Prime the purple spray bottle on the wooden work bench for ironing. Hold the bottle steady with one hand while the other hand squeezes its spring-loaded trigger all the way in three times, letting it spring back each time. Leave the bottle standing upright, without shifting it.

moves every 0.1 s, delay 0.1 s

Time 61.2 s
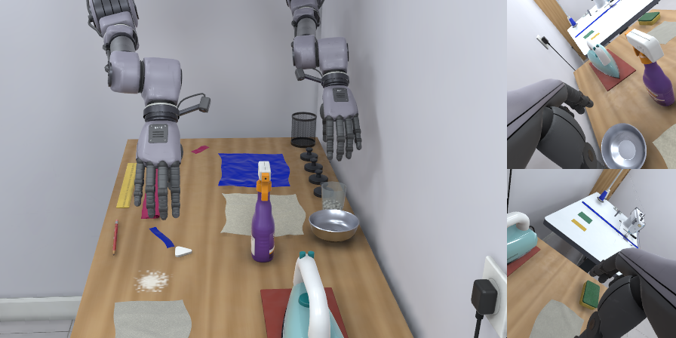C523 R462632531500600500507500400096t515488623i526605624m505606625r484606622l460602603e423565627 L545640622500600500492500600096t515512623i526395624m505394625r484394622l460398603e533566723

hold
B499498503
B495493510
B491485520
B486477530
B482470540
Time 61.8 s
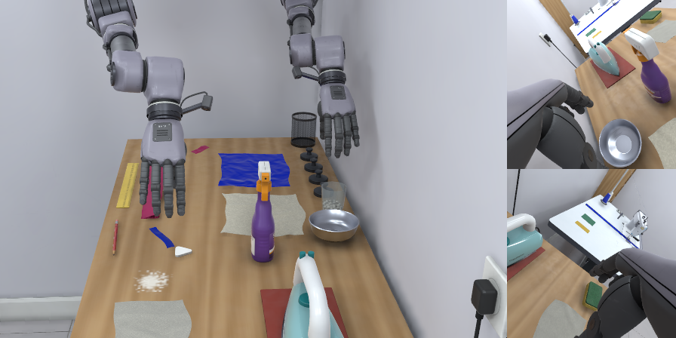C523 R465632534500600500511500401096t515488623i526605624m505606625r484606622l460602603e422565628 L543640628500600500488500599096t515512623i526395624m505394625r484394622l460398603e529566727

B478464549
B475458557
B472452565
B470448570
B467444575
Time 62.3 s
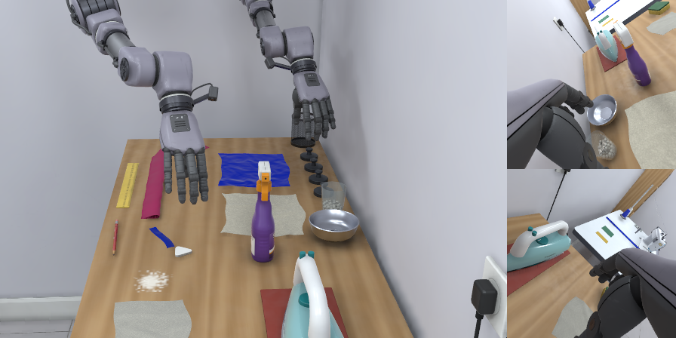C523 R472632550500600500531500405096t515488623i526605624m505606625r484606622l460602603e412565633 L530640658500600500469500595096t515512623i526395624m505394625r484394622l460398603e499566750

B466440579
B465438582
B466438582
B465438583
B466440581
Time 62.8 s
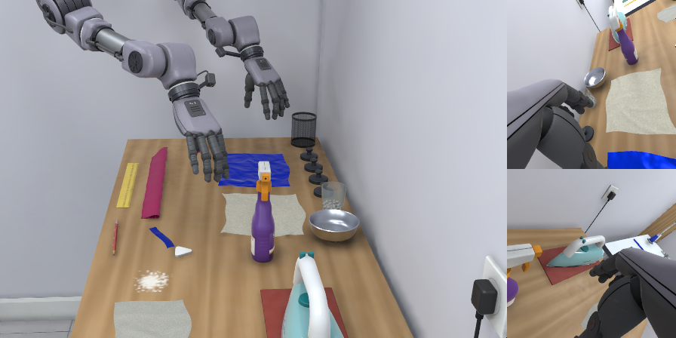C523 R476632575500600500557500418096t515488623i526605624m505606625r484606622l460602603e395565636 L500640695500600500442500582096t515512623i526395624m505394625r484394622l460398603e445566774

B467440579
B469445573
B471449568
B473455561
B476460555
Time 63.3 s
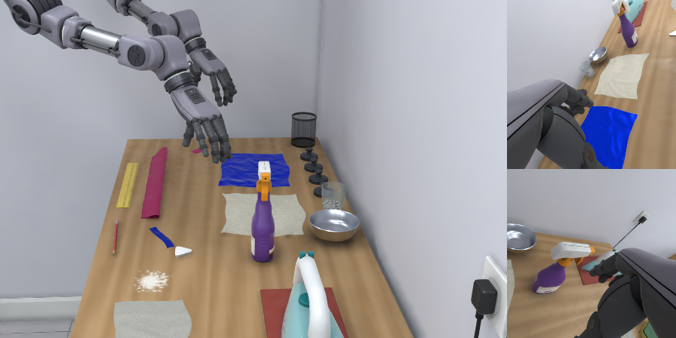C523 R474632598500600500577500437096t515488623i526605624m505606625r484606622l460602603e378565635 L464640720500600500422500563096t515512623i526395624m505394625r484394622l460398603e388566781

B479465548
B483472538
B487479528
B492487518
hold
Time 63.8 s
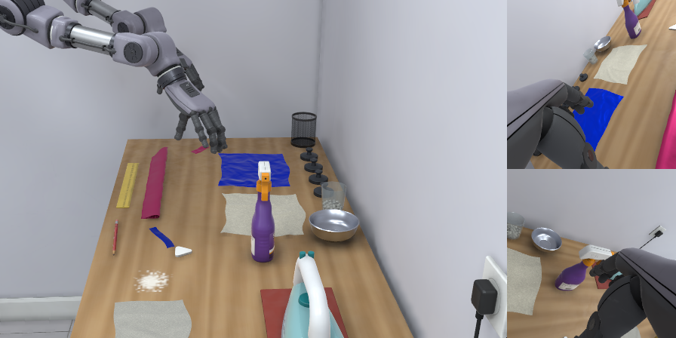C523 R470632610500600500586500449096t515488623i526605624m505606625r484606622l460602603e369565632 L443640729500600500414500551096t515512623i526395624m505394625r484394622l460398603e355566778

hold
hold
hold
hold
hold
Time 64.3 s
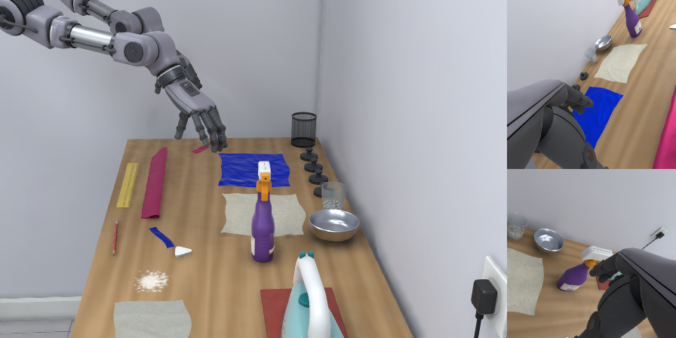C523 R470632610500600500586500449096t515488623i526605624m505606625r484606622l460602603e369565632 L442640730500600500414500550096t515512623i526395624m505394625r484394622l460398603e353566777

hold
Rm500495500r500499500
Rm500471496r502482501l501495503
Rm500446477r504452490l507468506
Ri500499500m500446460r505437461l512441488
Rm500466454r503454449l511443462
Rl506468451
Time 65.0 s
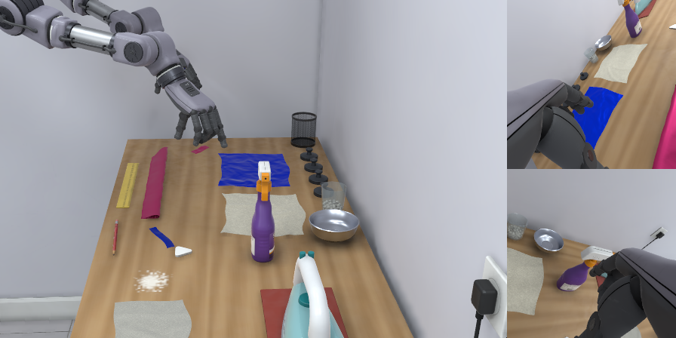C523 R470632610500600500586500449074t515488623i526604625m505549596r489548600l470556603e369565632 L442640730500600500414500550096t515512623i526395624m505394625r484394622l460398603e352566777

Rm500499488r500497478l501492467
Rm500500496r500500492l500500489
Rr500500495l500500497 L501500499
R503496496501502498500 L504497492498499500500
R506491492502505496500 L509492484495498501500
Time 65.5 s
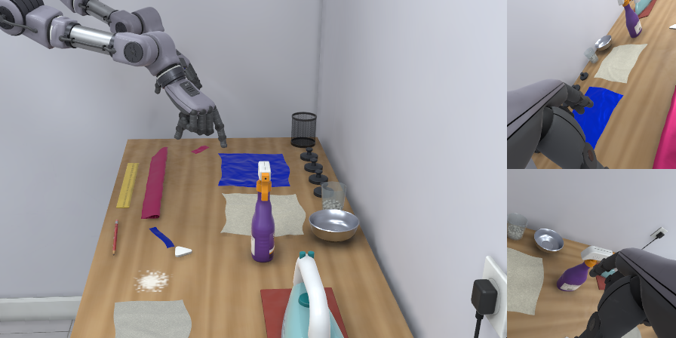C523 R470632610500600501586500449072t515488623i526604624m505544574r489540567l473537561e369565632 L442640729500600500413500550096t515512623i526395624m505394625r484394622l460398603e353566777

R510485486503509494500l500500499 L516487473492496501500
R513481484504511493500 L521482465489495501500
R514478482505512492500 L522481460488495502500
R514477483505512490500 L523480460488495503500
R512477485505512490500 L524479459487496503500
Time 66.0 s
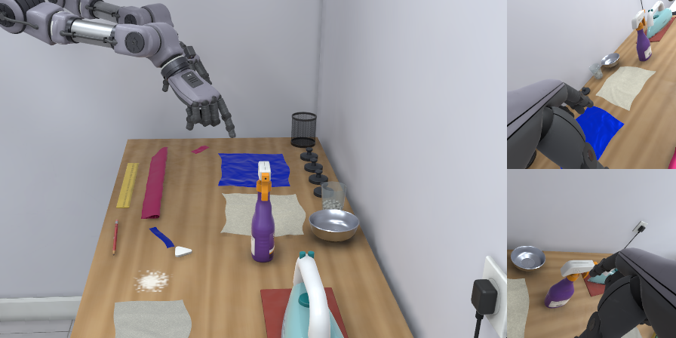C523 R477623603513599507575494434072t515488623i526604624m505544574r489540566l473537560e371564628 L452632712498598482410506543096t515512623i526395624m505394625r484394622l460398603e358572768

R511477487505512490500 L523480460487496502500
R511475488505511489500 L523480460488495502500
R509475488504511489500 L522480460488495503500
R508475489505511489500 L523479460487496503500
R508475491506510489500 L523480460488496502500
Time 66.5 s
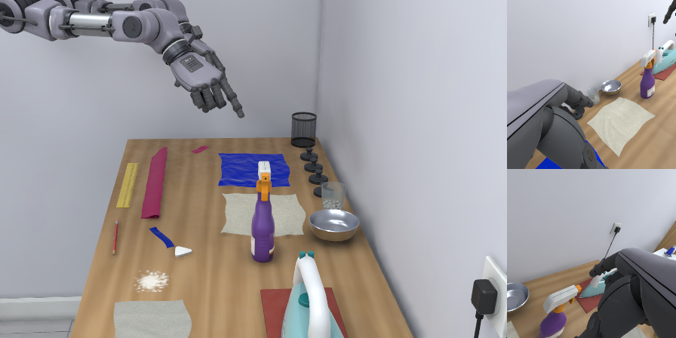C523 R483610596534594510558488419072t515488623i526604624m505544574r489540566l473537560e371563627 L464621690496592460406510533096t515512623i526395624m505394625r484394622l460398603e368579753

R507475491505510489500 L522480460488496502500
R506475491505510488500 L521480460488496503500
R505476493506509488500 L522479462488496503500
R504475492506509488500 L522479461488496503500
R504474492506509488500 L523479460488496503500
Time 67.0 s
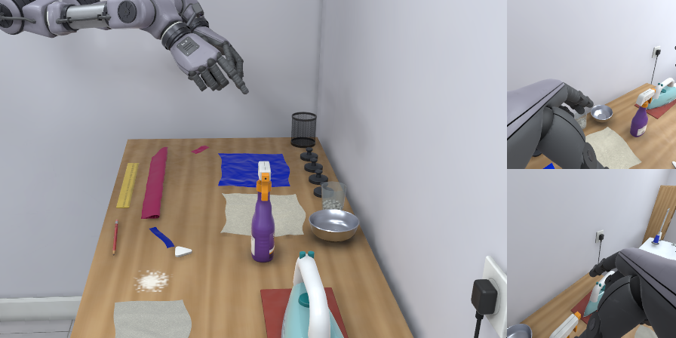C523 R487596592555583512540487409072t515488623i526604624m505544574r489540566l473537560e370564627 L476609668495580441404512524096t515512623i526395624m505394625r484394622l460398603e378582736

R504474493506508488500 L522479461488496503500
R503474493507508488500 L522479460488496503500
R502474494507508488500 L521480461488496503500
R502473494507508487500 L522479460488496503500
R502474495507507487500 L521478461488496503500
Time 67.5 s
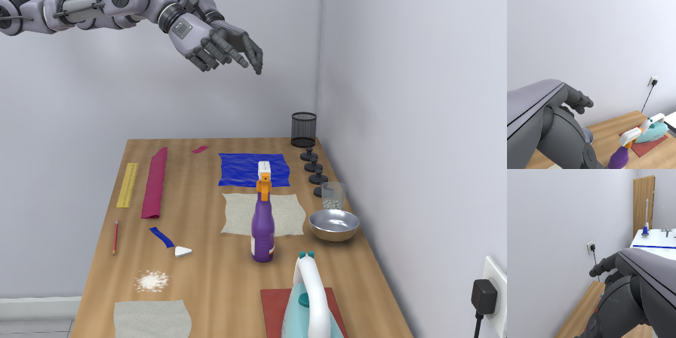C523 R489581588573567511523492403072t515488623i526604624m505544574r489540566l473537560e369564627 L488598647495565424402510515096t515512623i526395624m505394625r484394622l460398603e390580719

R501473495507507487500 L521477460488496503500
R500473495507506487500 L520479461489497503500
R500473496508506487500 L521478460489496503500
R500473496508506487500 L521478460489496503500
R500475497507505488500 L518479464489496503500
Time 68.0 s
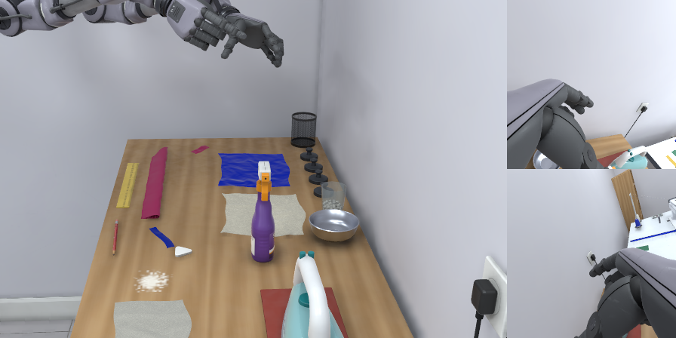C523 R490566585588547510510502400072t515488623i526604624m505544574r489540566l473537560e368565627 L499585625497547412400507507096t515512623i526395624m505394625r484394622l460398603e400573704

R499478497506504489500 L516482469491497503500
R499484498505503491500 L511486476493498503500
R499488499504503493500 L509489482495498502500
R499493500 L505494490497498501500
R500497500501500499500
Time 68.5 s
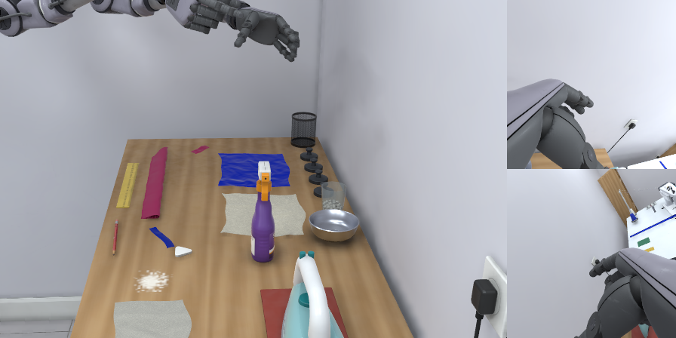C523 R490556584595531507504511401072t515488623i526604624m505544574r489540566l473537560e368565628 L506577611499535406400503502096t515512623i526395624m505394625r484394622l460398603e408565693

R500500500
hold
hold
R500502500 L500501500
R500505500e500505500 L500504500e500505500
R500508500e500509500 L500508500e500509500
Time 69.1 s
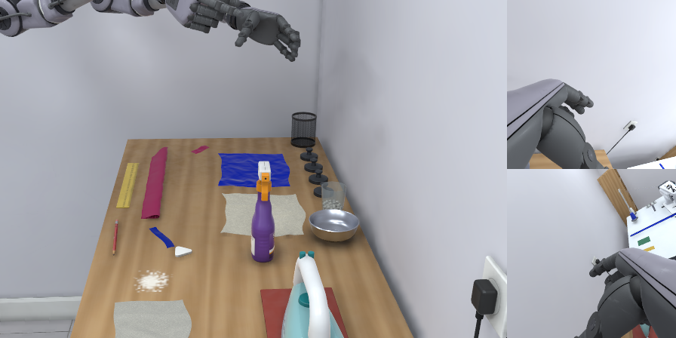C523 R490556584595530507504511401072t515488623i526604624m505544574r489540566l473537560e368565628 L506577611500534406400503501096t515512623i526395624m505394625r484394622l460398603e409564693

R500511500e500512500 L500512500e500513500
R500514500e500515500 L500515500e500515500
R500519500e500519501 L500519500e500519500
R500522500e500521501 L500522500e500521501
R500524500e499522501 L500524500e500521501
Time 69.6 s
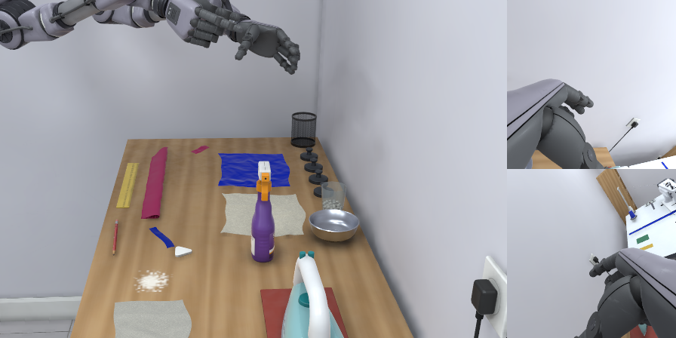C523 R490564584595531507504511401072t515488623i526604624m505544574r489540566l473537560e368572628 L506585611500534406400503501096t515512623i526395624m505394625r484394622l460398603e409571693

R500525500e499522501 L500525500e500522501
R500525500e499522500 L500524500e500522501
R500523500e500521500 L500523500e500521501
R500521500e500521500 L500521500e500521501
R500521500e500522500 L500521500e500522500
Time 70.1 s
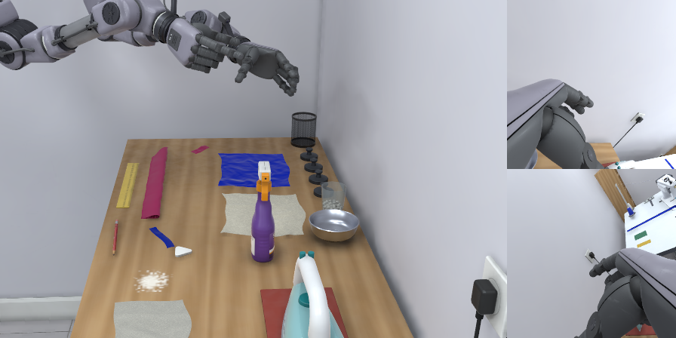C523 R490577584595530507504511401072t515488623i526604624m505544574r489540566l473537560e368584628 L506598611500534406400503501096t515512623i526395624m505394625r484394622l460398603e409583693

R500521500e500522500 L500521500e500522500
R500521500e500522500 L500521500e500522500
R500522500e500522501 L500522500e500522501
R500523500e500522501 L500523500e500522501
R500522500e500521500 L500522500e500521500
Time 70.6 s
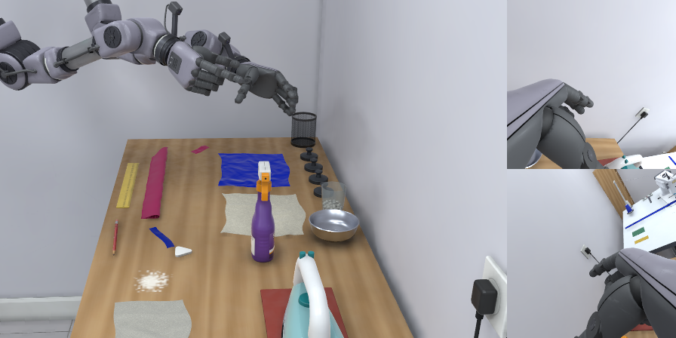C523 R490589584595530507504511401072t515488623i526604624m505544574r489540566l473537560e368595628 L506609611500534406400503501096t515512623i526395624m505394625r484394622l460398603e409594693

R500520500e500521500 L500520500e500521500
R500520500e500521500 L500520500e500522500
R500521500e500521500 L500521500e500521500
R500522500e500521501 L500522500e500521500
R500521500e500521501 L500520500e500520500
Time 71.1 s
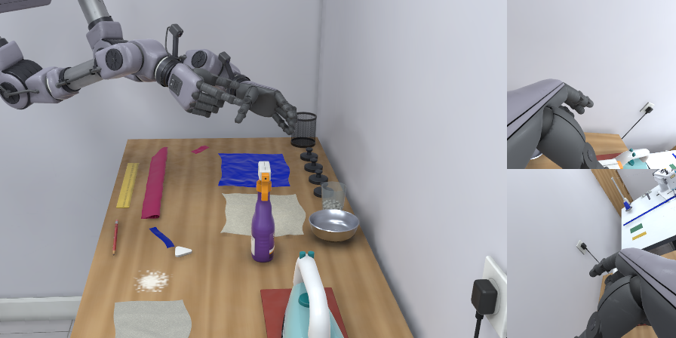C523 R490600584595530507504511401072t515488623i526604624m505544574r489540566l473537560e368607628 L506621611500534406400503501096t515512623i526395624m505394625r484394622l460398603e409606693

R500521500e500521500 L500521500e500522500
R500521500e500521500 L500521500e500521500
R500521500e500522500 L500522500e500522500
R500521500e500522500 L500521500e500522500
R500521500e500522500 L500521500e500522500
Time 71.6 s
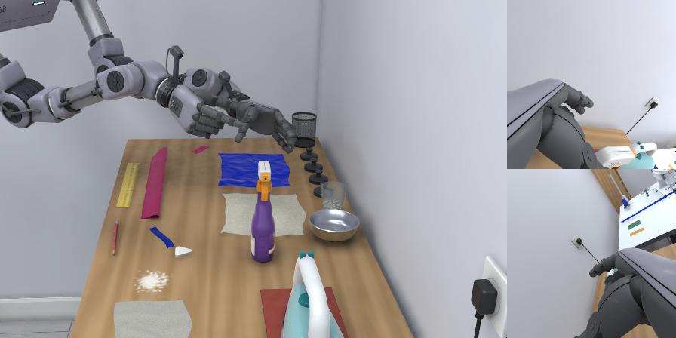C523 R490611584595531507504511401072t515488623i526604624m505544574r489540566l473537560e368618628 L506632611500534406400503501096t515512623i526395624m505394625r484394622l460398603e409617693

R500523500e500522501 L500522500e500522500
R500521500e500522501 L500521500e500522500
R500521500e500522500 L500521500e500522500
R500522500e500522500 L500523500e500522500
R500523500e500522501 L500523500e500522501
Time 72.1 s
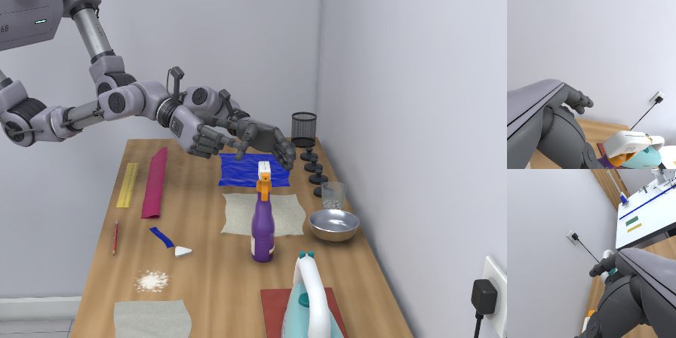C523 R490623584595530507504511401072t515488623i526604624m505544574r489540566l473537560e368629628 L507643611500534406400503501096t515512623i526395624m505394625r484394622l460398603e409629693

R500521500e500521500 L500521500e500521500
R500522500e500522500 L500521500e500522500
R500522500e500522500 L500522500e500522500
R500521500e500521500 L500521500e500521500
R500521500e500521500 L500521500e500521500
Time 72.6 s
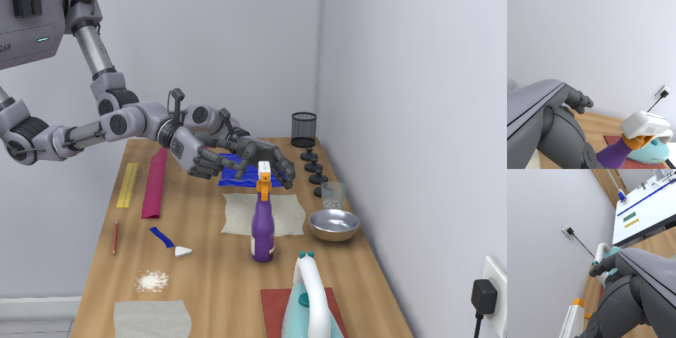C523 R490634584595530507504511401072t515488623i526604624m505544574r489540566l473537560e368641628 L506655611500534406400503501096t515512623i526395624m505394625r484394622l460398603e409640693

R500520500e500521500 L500520500e500521500
R500521500e500521501 L500521500e500522500
R500520500e500521500 L500520500e500521500
R500517500e501520500 L500517500e500521500
R500514500e501519500 L500514500e500520500
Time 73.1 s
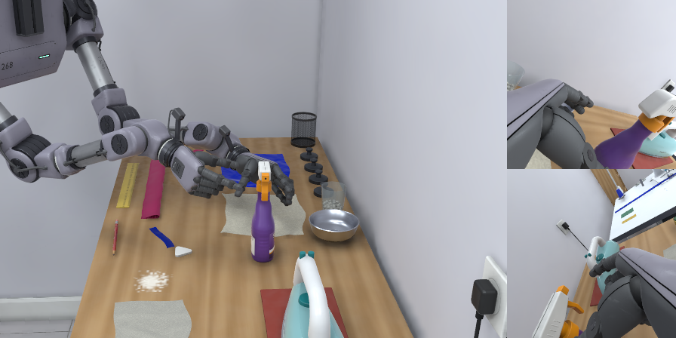C523 R490645584595530507504511401072t515488623i526604624m505544574r489540566l473537560e368652628 L506666611500534406400503501096t515512623i526395624m505394625r484394622l460398603e409651693

R500510500e501514500 L500511500e500514500
R500506500e500507500 L500507500e500508500
hold
hold
R500501500
hold
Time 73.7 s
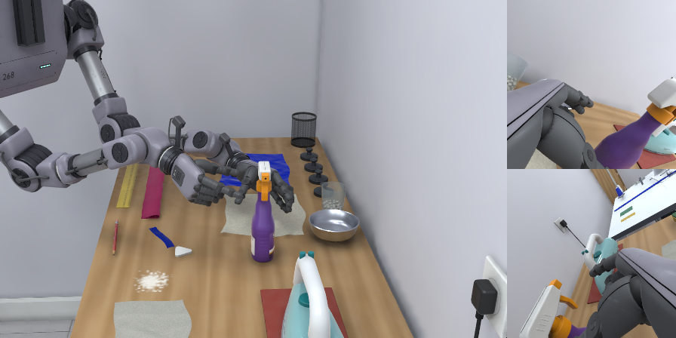C523 R490649584595530507504511401072t515488623i526604624m505544574r489540566l473537560e368658628 L507669611500534406400503501096t515512623i526395624m505394625r484394622l460398603e409658693

hold
L500503494t500499500i500501500m500501500r500501500l500501500
L500506486t500496501i500504501m500504500r500505500l501503502
L499508479t500493501i499507501m500508500r501508500l501505503
L499509476t500490501i499509501m500510500r501510500l502507504
